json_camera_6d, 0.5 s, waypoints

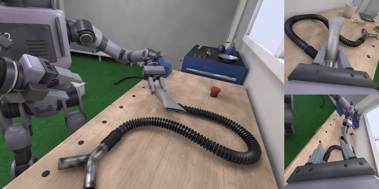R -197 -20 404, 43 10 90, 68 -69 -25, 56. L 69 -17 644, 16 85 -50, -97 4 -24, 39. Camera 389, 8 -87 -49
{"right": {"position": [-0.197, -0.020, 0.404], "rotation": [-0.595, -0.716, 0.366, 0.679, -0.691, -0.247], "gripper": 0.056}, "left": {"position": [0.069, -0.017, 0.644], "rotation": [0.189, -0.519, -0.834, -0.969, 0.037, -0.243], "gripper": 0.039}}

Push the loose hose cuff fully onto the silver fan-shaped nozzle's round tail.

{"right": {"position": [-0.190, -0.032, 0.405], "rotation": [-0.706, -0.600, 0.377, 0.569, -0.797, -0.203], "gripper": 0.056}, "left": {"position": [-0.038, -0.028, 0.613], "rotation": [0.026, -0.685, -0.728, -0.963, -0.214, 0.166], "gripper": 0.029}}
